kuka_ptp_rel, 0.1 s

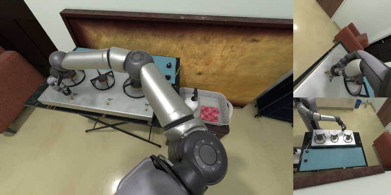R joints 103 17 72 65 -76 -46 5, 635 37 850, 0 0 -100, 76 65 0, 7, tips 13 29 105, 18 50 105, 4 48 105, -10 46 102. Torso joints 631. Base. Head -40 55. Camera 107 -47 1293, 44 -37 -82, -64 -77 0

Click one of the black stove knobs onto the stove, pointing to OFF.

PTP_REL {A1 -0.14, A2 0.26, A3 0.15, A4 0.30, A5 0.18, A6 0.04, A7 -0.58}
GRIP(0.0)
